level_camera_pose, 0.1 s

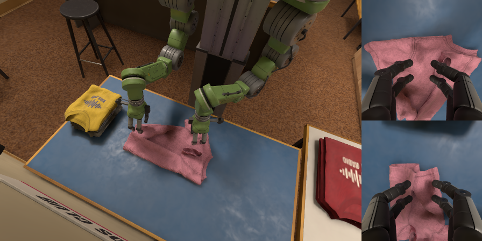R -143 718 418, -3 99 -13, 21 14 97, 42, tips 19 -29 147, 18 29 147, -18 29 147, -18 -29 147. L 117 723 368, 0 100 -8, 1 -8 -100, 35, tips 18 26 147, 18 -26 147, -18 -26 147, -18 26 147. Base. Camera 1615, 5 85 53, 100 -6 0
R464679355497599487521514597042t500500500i500500500m500500500r500500500 L529681342500600492501492400035t500500500i500500500m500500500r500500500 B500500500

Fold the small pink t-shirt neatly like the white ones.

R464678357499600491516510598045t500498500i500501500m500502500r500498500 L530677349501600494506494400036
